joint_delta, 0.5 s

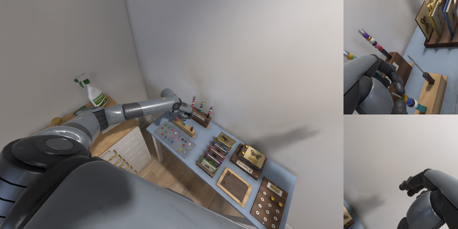R joints 53 144 -56 111 -44 53 167, 421 -436 1374, 0 0 -100, 100 0 0, 96, tips 17 -13 122, 29 106 123, 6 107 125, -18 107 121. L joints 34 45 -52 93 66 -46 -20, 577 116 931, 1 0 -100, -50 87 0, 2, tips 17 -32 108, 25 -56 109, 6 -45 65, -13 -42 58. Torso joints 826. Base. Head 22 53. Camera 119 27 1573, 56 23 -80, 37 -93 0

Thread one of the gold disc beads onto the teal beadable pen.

L501500500501500499501503t500503500i500498500m500500500r500501501
